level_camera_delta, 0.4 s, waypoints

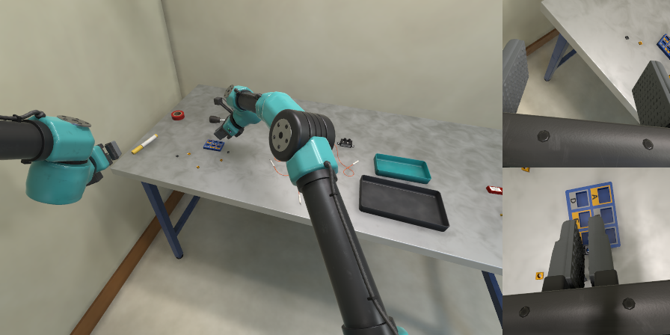R -126 582 802, -69 69 19, 27 0 96, 9. L -395 409 466, -25 47 85, 91 -18 37, 94. Camera 655, 0 69 72, 100 0 0

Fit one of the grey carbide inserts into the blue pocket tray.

R489513525501500500499 L500500500500500500500
